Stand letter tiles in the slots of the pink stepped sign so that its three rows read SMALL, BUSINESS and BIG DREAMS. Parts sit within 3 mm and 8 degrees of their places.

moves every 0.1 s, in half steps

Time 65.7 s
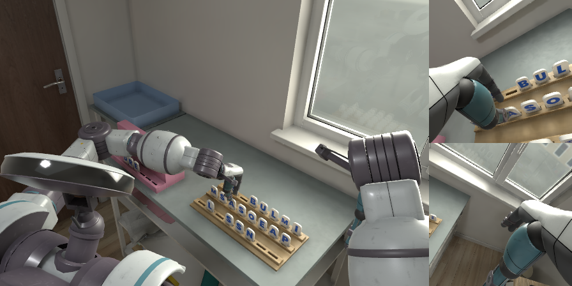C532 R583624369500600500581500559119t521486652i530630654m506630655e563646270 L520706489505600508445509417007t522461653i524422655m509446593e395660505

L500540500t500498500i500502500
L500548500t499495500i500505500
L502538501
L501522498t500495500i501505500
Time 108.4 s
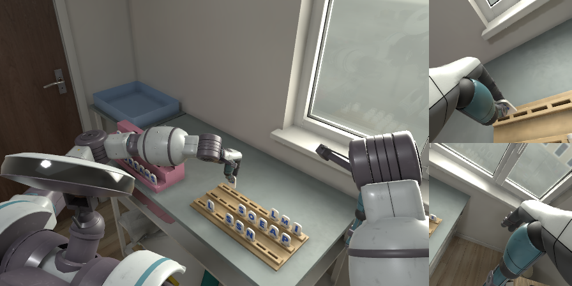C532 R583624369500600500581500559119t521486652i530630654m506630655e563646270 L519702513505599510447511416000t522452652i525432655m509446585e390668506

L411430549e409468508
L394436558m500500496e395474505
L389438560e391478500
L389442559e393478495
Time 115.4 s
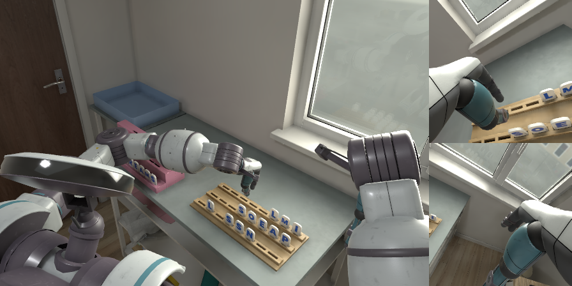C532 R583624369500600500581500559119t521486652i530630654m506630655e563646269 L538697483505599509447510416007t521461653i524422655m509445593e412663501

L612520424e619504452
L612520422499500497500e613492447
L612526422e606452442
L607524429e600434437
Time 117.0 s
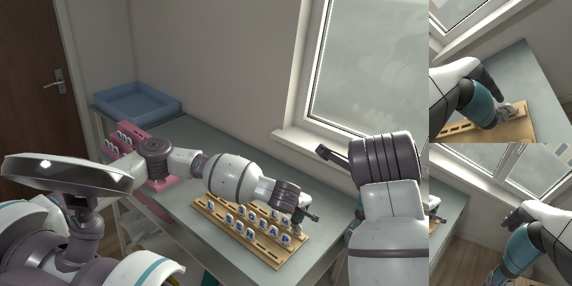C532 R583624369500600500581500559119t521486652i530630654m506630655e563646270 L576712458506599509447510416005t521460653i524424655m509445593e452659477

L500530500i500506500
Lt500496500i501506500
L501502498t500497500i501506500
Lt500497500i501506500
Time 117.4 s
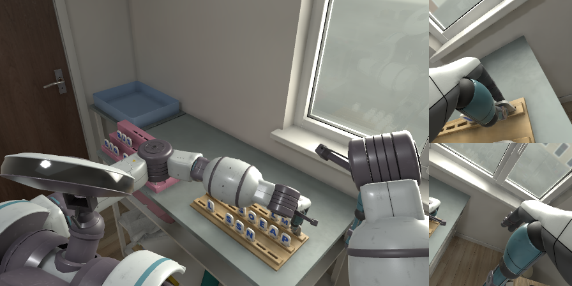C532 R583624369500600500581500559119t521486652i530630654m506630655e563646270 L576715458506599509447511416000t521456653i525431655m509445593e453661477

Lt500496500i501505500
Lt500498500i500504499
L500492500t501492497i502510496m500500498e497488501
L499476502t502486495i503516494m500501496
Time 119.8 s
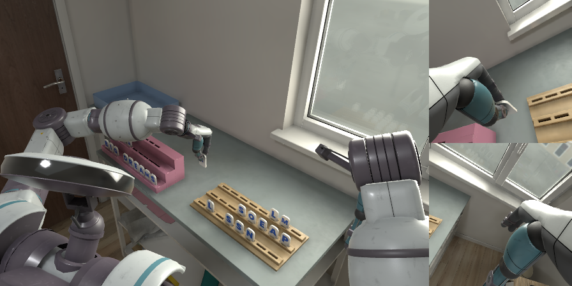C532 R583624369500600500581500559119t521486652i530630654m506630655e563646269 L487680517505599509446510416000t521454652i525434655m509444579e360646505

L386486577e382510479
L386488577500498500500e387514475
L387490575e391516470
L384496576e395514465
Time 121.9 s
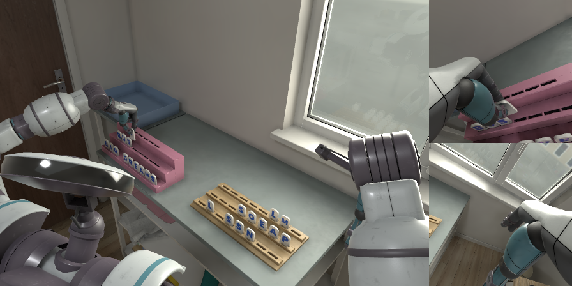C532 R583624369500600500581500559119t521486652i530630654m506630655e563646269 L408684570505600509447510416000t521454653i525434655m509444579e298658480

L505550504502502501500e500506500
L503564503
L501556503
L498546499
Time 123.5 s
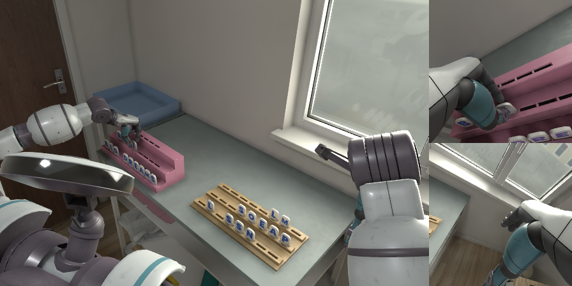C532 R583624370500600500581500559119t521486652i530630654m506630655e563646269 L408698570505599509446510416007t522462653i524424655m509445586e297662479

L525440478m500498504e513476510
L551456453i500499500m500500503e520480515
L578476427m500500503e528484521
L594492410m500500502e536492527
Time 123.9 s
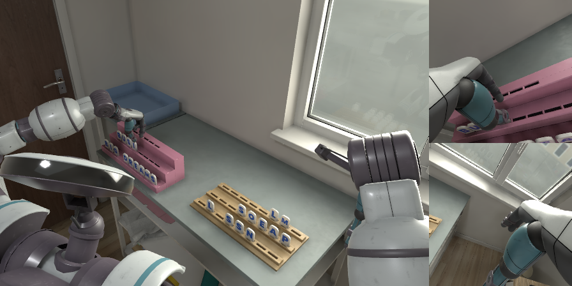C532 R582624369500600500581500559119t521486652i530630654m506630655e563646270 L415689564505599509446511416008t521462653i523422655m509445591e301659482

L600492406m500500501e540486528
L601496404497500501500e550488535
L601494404e558486538
L601498402e565490541
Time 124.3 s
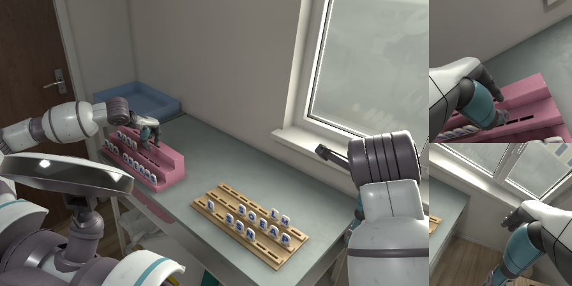C532 R582624369500600500581500559119t521486652i530630654m506630655e563646270 L438688542504600509446510416008t521462653i523422655m509445592e310656489

L603494405e577486543
L603500403e584486543
L603502405e591484542
L601512402e598488541
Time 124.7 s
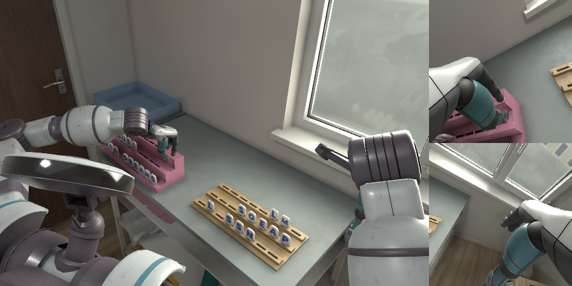C532 R583623369500600500581500559119t521486652i530630654m506630655e563646270 L459687522505599509447510416008t521462653i523422655m509445592e327653497

L601518404e608494538
L600520406e614494534
L600522406e622494529
L601522404e627496525
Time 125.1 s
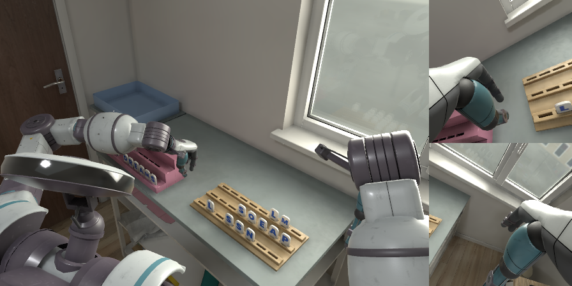C532 R583624369500600500581500559119t521486652i530630654m506630655e563646270 L477690505505600509446510416008t521462653i523422655m509445592e351652504

L601522404e634496517
L601524404e638498510
L600524406e639500502
L600526406e640504494
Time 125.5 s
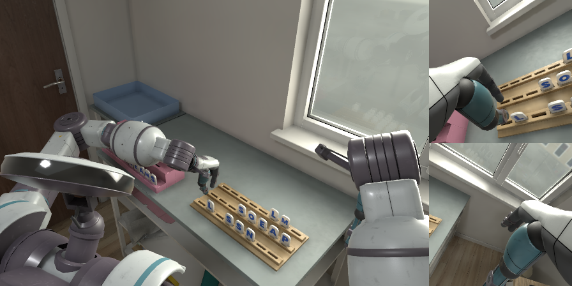C532 R583624369500600500581500559119t521486652i530630654m506630655e563646270 L500696483505600509446510416008t521462653i523422655m509445592e379651506

L598526405e642506484
L598528405501500498500e639510478
L598528405e635510470
L590528413e622510466
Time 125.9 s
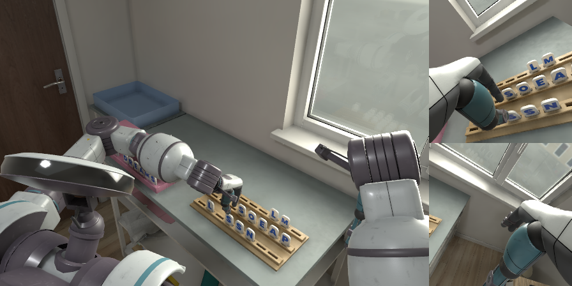C532 R583624369500600500581500559119t521486652i530630654m506630655e563646270 L520701464505599509447510416008t521462653i523422655m509445592e407653502

L578526425e606508463
L558520447
L538514464
L516506483
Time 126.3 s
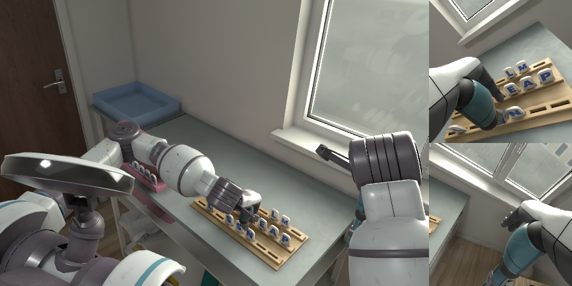C532 R583624369500600500581500559119t521486652i530630654m506630655e563646269 L532705452505599509447510416008t521462653i523422655m509445592e425655495

hold
L499500502
hold
L500504500
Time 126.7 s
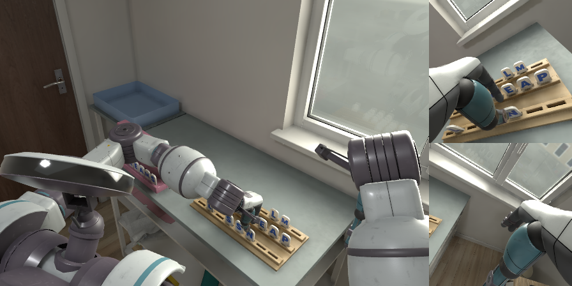C532 R583624369500600500581500559119t521486652i530630654m506630655e563646269 L534706451505599509447511416008t521462653i523422655m509445592e425655495

L503520499
L503538499t500499500i500502500
L503544499t500496500i500505500e502520501
L502536501e499514502
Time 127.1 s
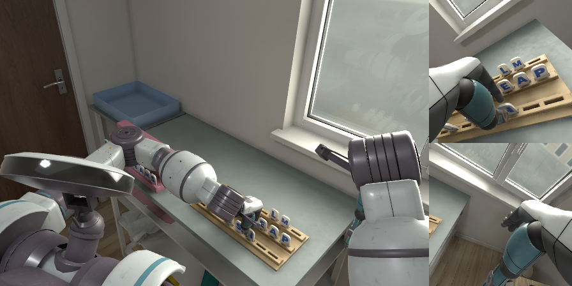C532 R583624369500600500581500559119t521486652i530630654m506630655e563646269 L534712451505599509447510416006t521461653i524424655m509445592e426658495

L500522500t500496500i500505500
Lt500496500i500505500
Li500505500
Lt500496500i501506500
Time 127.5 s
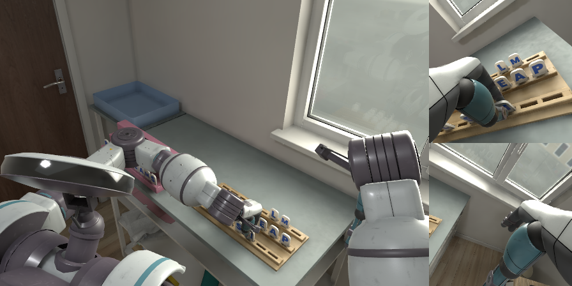C532 R583624369500600500581500559119t521486652i530630654m506630655e563646270 L534715451505599509446511416000t521456653i524430655m509445592e426660495

Lt500496500i501505500
L500496500t501500500i500502499
L500484500t501494498i501508497m500500499
L500464500t501487495i502514494m500501496
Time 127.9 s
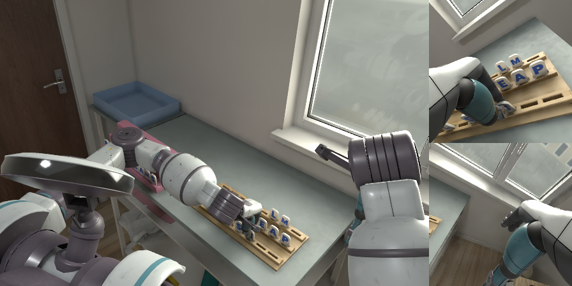C532 R583624369500600500581500559119t521486652i530630654m506630655e563646270 L534714451505599509446511416000t521456653i525432656m509445592e426659495

L500434500t502482494i503517493e496462500
L497414503t502484494m500500496e494450499
L484412517t502483495m500500496e478452506
L466428533m500500496e457460514
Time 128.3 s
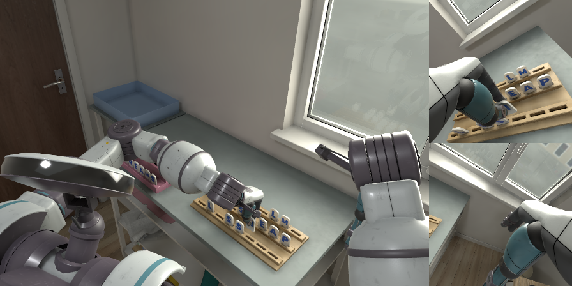C532 R583624369500600500581500559119t521486652i530630654m506630655e563647270 L533698452506599509447511416000t521454653i525434655m509446587e424651495

L438450558m500500496e417476531
L415468581e390490537
L400484594t502484494i503517493m500500496e367500540
L397484595e361504533
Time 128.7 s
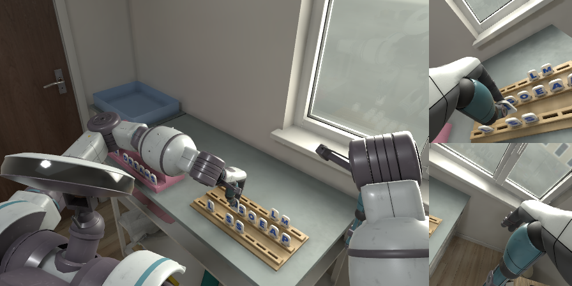C532 R583624369500600500581500559119t521486652i530630654m506630655e563646269 L517691467506599509447511416000t521453653i525433655m509446583e403648502

L398486593500500500500e358508525
L400486594m500499498e358506516
L399488596e357506507
L399488596e358508499
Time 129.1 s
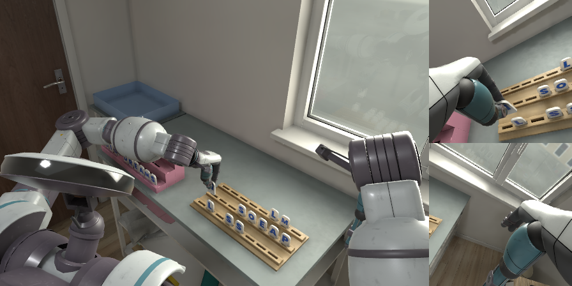C532 R583624369500600500581500559119t521486652i530630654m506630655e563646269 L497688486506599509446511416000t521453653i525433655m509445580e374649506

L397490595e364514491
L397490595e367516484
L399490596e373516477
L399490596e378514471
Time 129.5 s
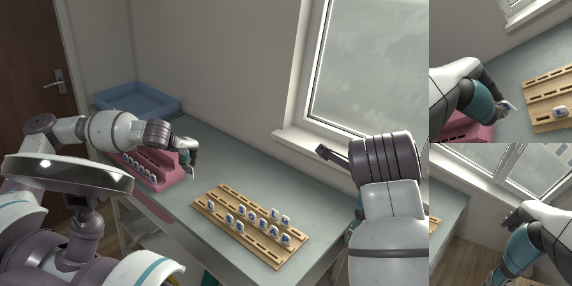C532 R583623369500600500581500559119t521486652i530630654m506630655e563646269 L476686505506599509446511416000t521453653i525433655m509445579e347652503

L398494593e386514466
L397494595e390512461
L399496596e400510459
L399496596e407514457
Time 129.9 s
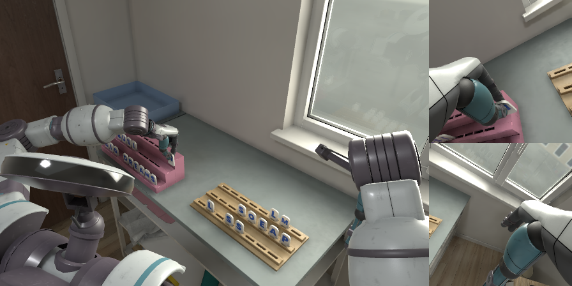C532 R583623369500600500581500559119t521486652i530630654m506630655e563646269 L455684525505599509447511416000t521453653i525433655m509445579e324655496

L400498594e418512458
L399498596e423514457
L399498596e433512460
L400500594e441508461
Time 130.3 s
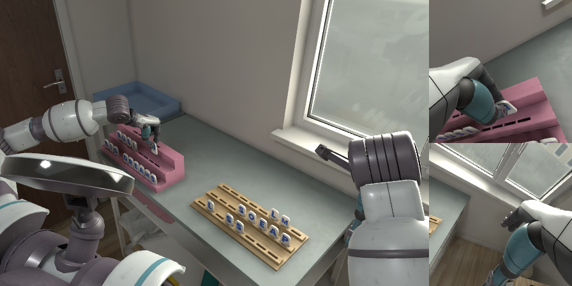C532 R583624369500600500581500559119t521486652i530630654m506630655e563647270 L434684544505599509446510416000t521453653i525433655m509445579e308657487

L407498588503498499500
L419500576
L439502554
L462500536500500500500
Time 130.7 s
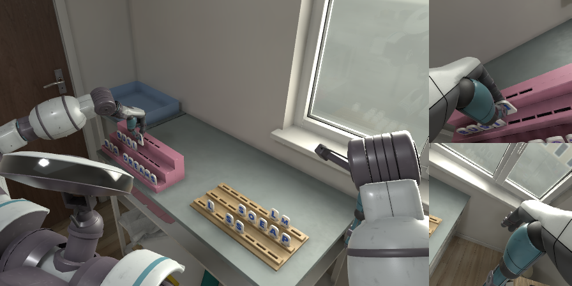C532 R582623369500600500581500559119t521486652i530630654m506630655e563646269 L418684560506599509447511416000t521453653i525433655m509445579e301659482

L481500518
hold
hold
hold
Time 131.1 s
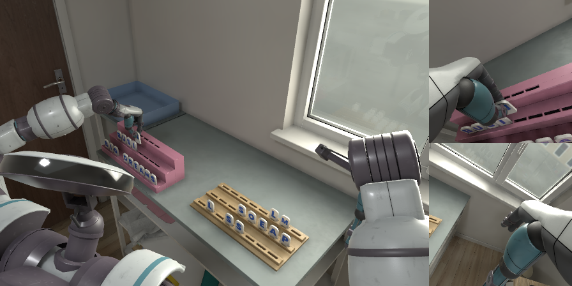C532 R583624369500600500581500559119t521486652i530630654m506630655e563646269 L415684562506599509447511416000t521453653i525433655m509445579e300659481

L504524502498502504500
L505550504498504505500
L505564504
L501558503e498512499
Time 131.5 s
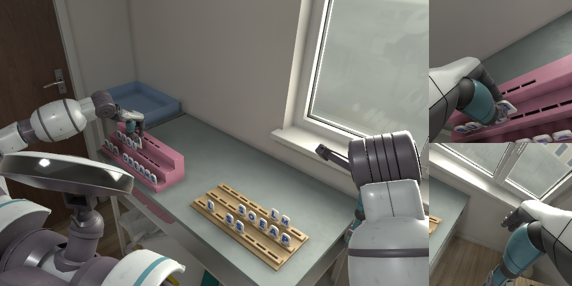C532 R583624369500600500581500559119t521486652i530630654m506630655e563646269 L416692563503600508445509417000t521453653i525433655m509445579e301662482

L500544500e496508498
Re501502503 L501534498t502488496i502513495m500499499e497506497
L501526498t501496499i501504499m500500499
L500524500t500501500i500499500m500501500
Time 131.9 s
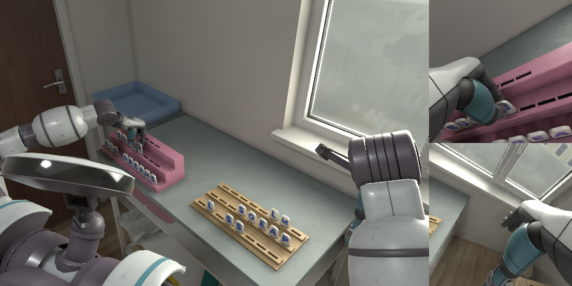C532 R583623369500600500581500559119t521486652i530630654m506630655e563646270 L416700563503600508445509417000t521454653i525433655m509444579e300663481

L498518499m500501501
Lt500501500
Li500500499
Lt500503500i499497500
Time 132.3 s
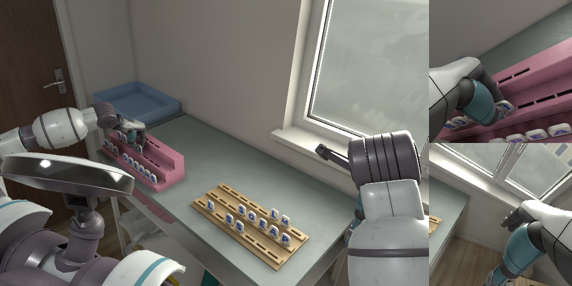C532 R583624369500600500581500559119t521486652i530630654m506630655e563646270 L416702563503600508445509417000t521456653i525431655m509445580e299664481

Lt501506500i499493500m500500502
L500496500i499493500m500503505
L502476501t500503500m500501508
L503454499m500500506
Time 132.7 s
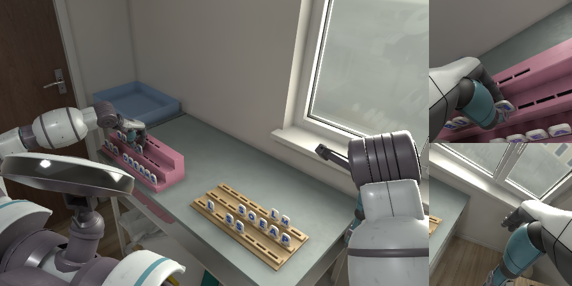C532 R583624369500600500581500559119t521486652i530630654m506630655e563646270 L416701563503600508445509417004t522461653i524425655m509447583e300663481

L513440490t500501500i500498500m500500504
L529440478m500500503
L562454453m500500503e530476522
L589474432m500500503
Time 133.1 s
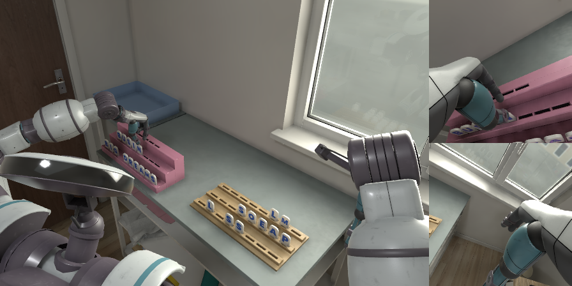C532 R582623369500600500581500559119t521486652i530630654m506630655e563646269 L422689558504600508445509417006t521462653i524422655m509447590e303660484

L608486418m499499503
L614494414e570488544
L616494415e578482545
L614494414e583486545
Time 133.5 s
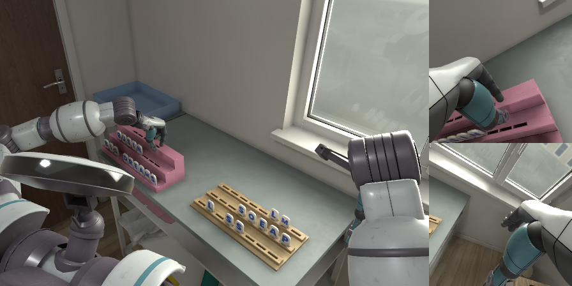C532 R583624369500600500581500559119t521486652i530630654m506630655e563646269 L445687541504600509445509417007t521462653i524422655m508446592e317657492

L615498413e592490544
L615502413e602486542
L615508413e605488539
L613516412501498498500e611494535
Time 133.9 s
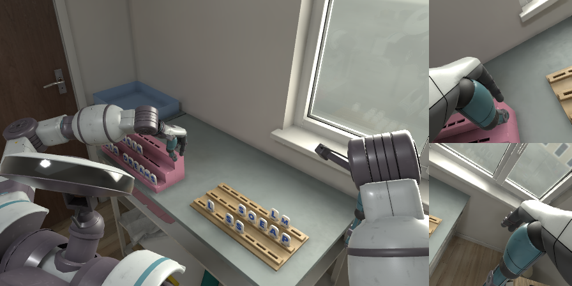C532 R583624369500600500581500559119t521486652i530630654m506630655e563646270 L468687523504600508445509417007t521462653i524422655m508446592e337654501

L612520414e615496531
L613522416e624498526
L614522414e631502520
L614524414e634502513
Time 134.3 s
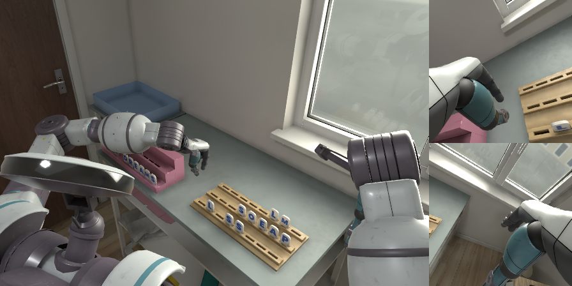C532 R583624369500600500581500559119t521486652i530630654m506630655e563646270 L491692505504600509446510416007t521462653i524422655m508446592e362654506

L612524414e635500505
L612526414e637502496
L612526414501500498500e636508489
L612526414e635506480
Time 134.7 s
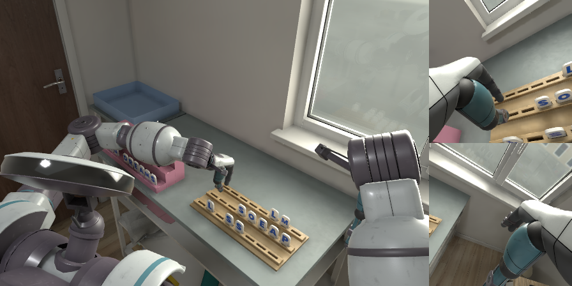C532 R583623369500600500581500559119t521486652i530630654m506630655e563646270 L511696490504600509446510416007t521462653i524422655m508446592e390654505

L612530414e634510473
L610528417e633510464
L602530422e619514462
L589526432e602512462
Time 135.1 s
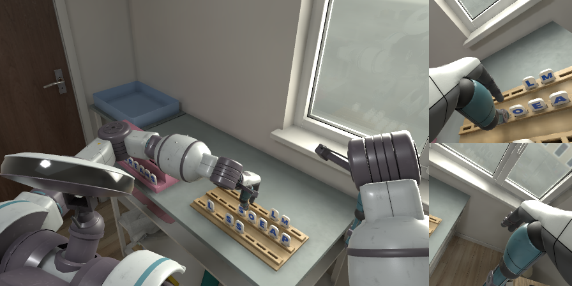C532 R583624369500600500581500559119t521486652i530630654m506630655e563646270 L536702471505600509447510416007t521462653i524422655m508446592e417656499

L565522450e575510467
L543514466e546506479
L520506485
hold
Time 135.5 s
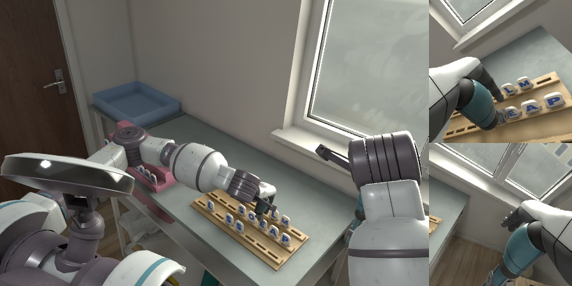C532 R583624369500600500581500559119t521486652i530630654m506630655e563647270 L546706463505599509446510416007t521462653i524422655m508446592e429658493

hold
hold
L500520500
L502540501t500499500
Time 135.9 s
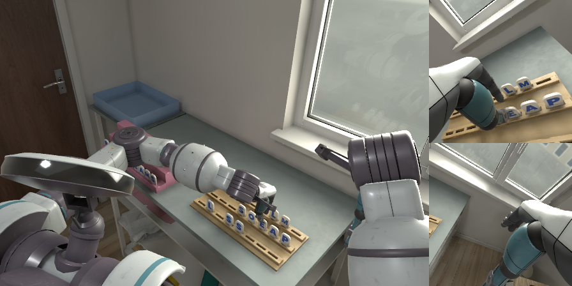C532 R583623369500600500581500559119t521486652i530630654m506630655e563647270 L546707463505599509446511416007t521462653i524422655m508446592e429658493

L501548503t500496500i500504500
L501538503
L499522502t500496500
Lt500497500i501504500e497498501
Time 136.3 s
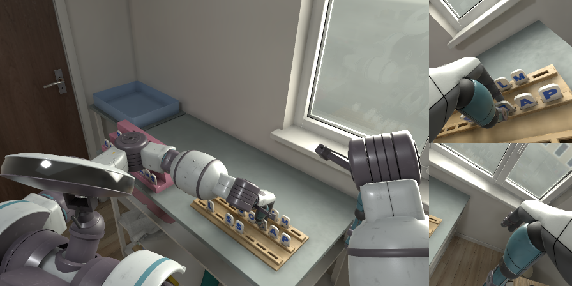C532 R583624370500600500581500559119t521486652i530630654m506630655e563647270 L547715463505599509446510416002t522458653i524426655m508446592e429663494

Lt500497500
Lt500497500i501504500
Lt500497500i500504500
L500496500t500497500i500504500
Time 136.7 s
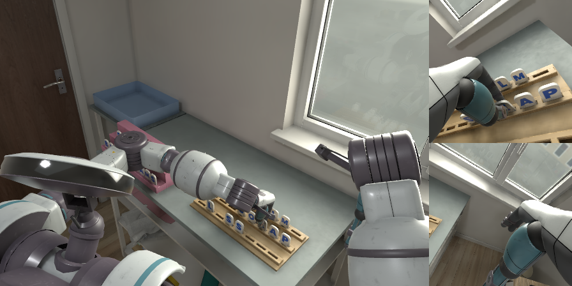C532 R583624369500600500581500559119t521486652i530630654m506630655e563646270 L546715463505599509446511416000t522455653i525430655m508446592e429662494

L500482500t500501500i499500500
L500462500t500494498i501506498m500500499
L498432499t501488495i502512495m501500496e501464498
L494408504t502483494i503516494e493450501
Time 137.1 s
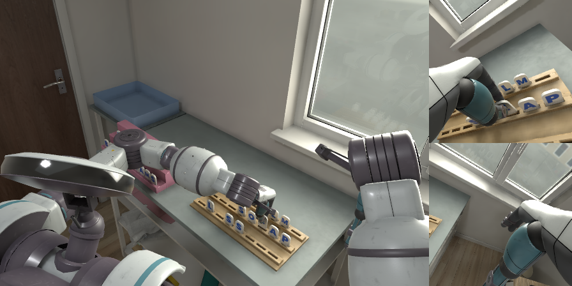C532 R583624369500600500581500559119t521486652i530630654m506630655e563646270 L546708463505599509446510416000t522453652i525432654m508446591e429659494

L478408516m500500496e477448507
L455424533m500500496e450458520
L426446555t501485495m500500496e415478535
L402462575m500500496e388486541
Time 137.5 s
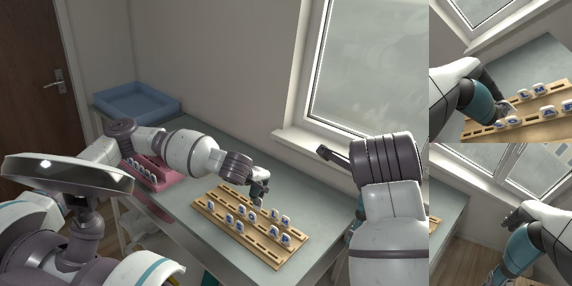C532 R583624369500600500581500559119t521486652i530630654m506630655e563646270 L538691469506599510446511416000t522453652i525432654m509446586e419650497

L387474584m500500496e371498542
L384474587e365498535
L384478585i502515494m500500496e364504528
L387474584e363500519
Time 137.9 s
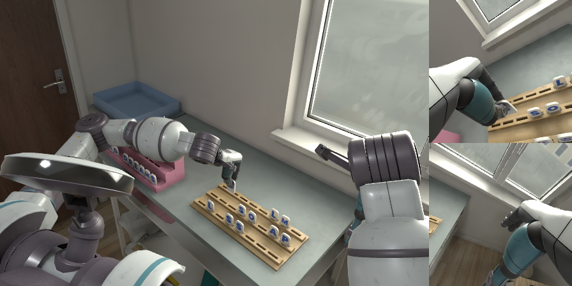C532 R582624369500600500581500559119t521486652i530630654m506630655e563647270 L518687485506599509447511416000t522452652i525432654m509446582e392650505

L387478584e360500511
L386480586t502485495m500498499e361502503
L386478586e367504494
L387482584e368508488
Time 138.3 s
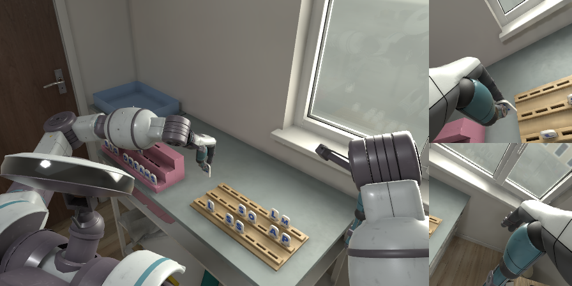C532 R583624369500600500581500559119t521486652i530630654m506630655e563647270 L492682504506599509446511416000t521453652i525432654m509444579e364651506

L387482584e371508481
L386484586e376510474
L386484586e383508468
L384492585500498500500e387512464
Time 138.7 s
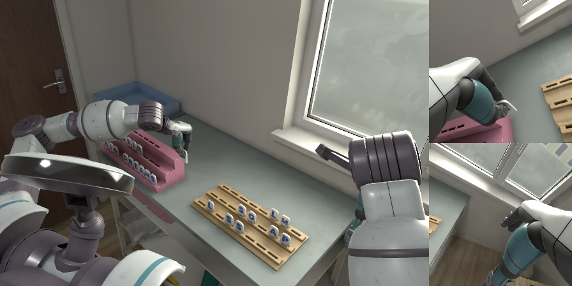C532 R583624369500600500581500559119t521486652i530630654m506630655e563646269 L471678519505599509446510416000t521453652i525432654m509444579e338653501

L384500585e393516460
L384506585e401518457
L386514586e406520455
L387520584e413520453
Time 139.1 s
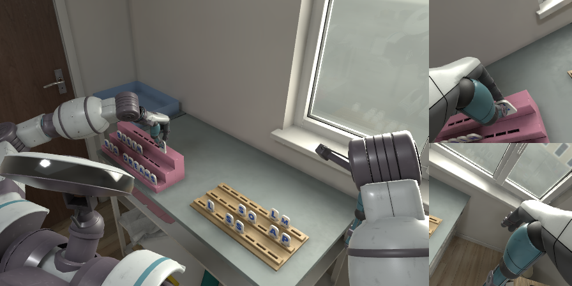C532 R583624369500600500581500559119t521486652i530630654m506630655e563646269 L448679537505599509447510416000t521453652i525432654m509444579e317656492

L397524577e427520457
L409520567e442516464
L432516551e461512474
Re500498500 L455512533e473506482
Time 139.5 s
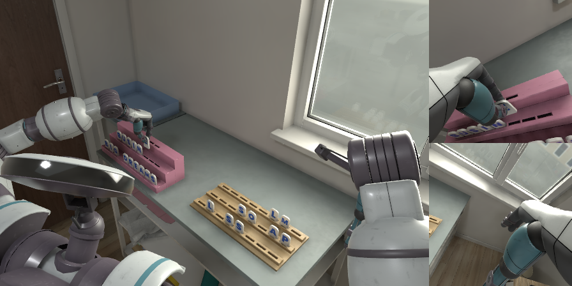C532 R582624369500600500581500559119t521486652i530630654m506630655e564647270 L426684553505599509447510416000t521453652i525432654m509444579e305660485

L479502517
hold
hold
hold
